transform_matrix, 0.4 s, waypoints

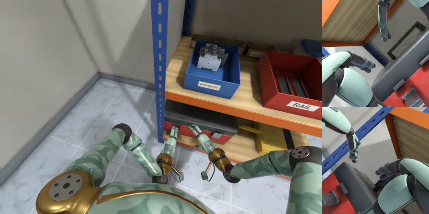R 400 -44 307, 47 44 -76, 56 52 64, 81, tips 13 -11 103, 18 89 104, 3 90 105. L 372 46 286, 68 4 -73, -73 -4 -68, 81, tips 13 10 103, 18 -89 104, 3 -90 105. Camera 124 23 866, 56 19 -80, 32 -95 0
right matrix: -0.684 0.559 0.468 0.400 0.729 0.521 0.443 -0.044 0.004 0.645 -0.764 0.307; gripper: 0.081; thumb: 0.013 -0.011 0.103; index: 0.018 0.089 0.104; middle: 0.003 0.090 0.105
left matrix: 0.059 -0.731 0.680 0.372 -0.998 -0.041 0.043 0.046 -0.004 -0.681 -0.732 0.286; gripper: 0.081; thumb: 0.013 0.010 0.103; index: 0.018 -0.089 0.104; middle: 0.003 -0.090 0.105

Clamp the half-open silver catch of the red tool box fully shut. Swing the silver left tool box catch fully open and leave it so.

done
